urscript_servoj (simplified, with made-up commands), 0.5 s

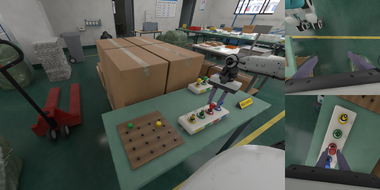R joints 36 101 -50 78 -78 79 -114, 304 -672 101, 1 0 -100, 100 5 1, 34. L joints 141 60 -124 101 -65 97 -144, 417 342 281, 0 0 -100, 0 100 0, 128. Torso joints 351. Base. Camera 141 -50 528, 66 -46 -59, -58 -82 0
right: servoj([0.6271, 1.7667, -0.8688, 1.3588, -1.3591, 1.3742, -1.9844])
right: rq_move(187)
left: servoj([2.4573, 1.0437, -2.1574, 1.7684, -1.1296, 1.6975, -2.5157])
left: rq_move(0)
set_torso([0.351])
set_base([0.000, 0.000, 0.0000])

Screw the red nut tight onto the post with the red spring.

right: servoj([0.6156, 1.7689, -0.8613, 1.3597, -1.3558, 1.3705, -1.8762])
right: rq_move(223)
set_base([0.000, 0.000, 0.0002])
